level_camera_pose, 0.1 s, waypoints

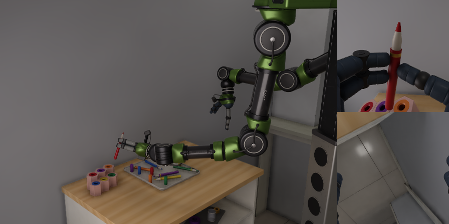R 271 630 1855, -23 95 22, -38 -30 88, 126, tips 0 -75 146, 12 73 147, -12 73 147. L -207 619 1490, -94 -13 30, 20 52 83, 7, tips 0 13 128, 12 -11 130, -12 -11 130. Base. Camera 781, 0 31 95, 100 -1 0
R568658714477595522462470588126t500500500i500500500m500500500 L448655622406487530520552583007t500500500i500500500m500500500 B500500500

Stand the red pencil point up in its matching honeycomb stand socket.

R568658714478595522462471588126 L441653616402492516513530594000t500497499i500503499m500502499
